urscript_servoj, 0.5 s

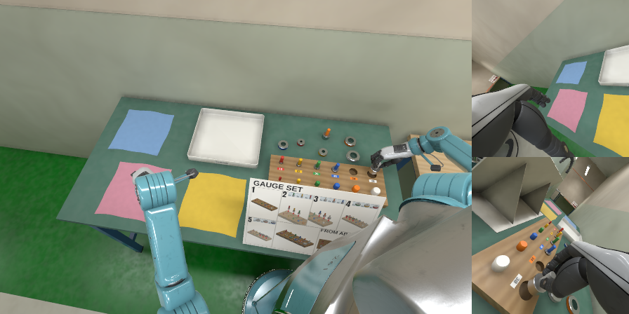R joints -52 46 41 68 118 -65 -104, 110 -602 942, 7 3 -100, 85 53 7, 3, tips 16 37 124, 21 57 125, 3 55 125. L joints 50 1 -29 91 7 -101 29, 559 83 1191, 0 0 -100, -100 0 0, 96, tips 15 12 123, 21 -106 124, 4 -106 125. Torso joints 498. Base. Camera 201 138 1834, 35 -38 -86, -75 -66 -2
servoj([-0.9012, 0.7950, 0.7204, 1.1931, 2.0591, -1.1388, -1.8145]) # right
rq_move(246) # right
set_thumb([0.016, 0.037, 0.124]) # right
set_index([0.021, 0.057, 0.125]) # right
set_middle([0.003, 0.055, 0.125]) # right
servoj([0.8799, 0.0182, -0.5019, 1.5821, 0.1190, -1.7576, 0.5120]) # left
rq_move(0) # left
set_thumb([0.015, 0.012, 0.123]) # left
set_index([0.021, -0.106, 0.124]) # left
set_middle([0.004, -0.106, 0.125]) # left
set_torso([0.498])
set_base([0.000, 0.000, 0.0000])

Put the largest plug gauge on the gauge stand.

servoj([-0.8533, 0.7823, 0.6855, 1.1333, 2.0451, -1.1466, -1.8585]) # right
rq_move(255) # right
set_thumb([0.017, 0.055, 0.117]) # right
set_index([0.020, 0.045, 0.120]) # right
set_middle([0.005, 0.047, 0.122]) # right
set_base([0.000, 0.000, -0.0002])
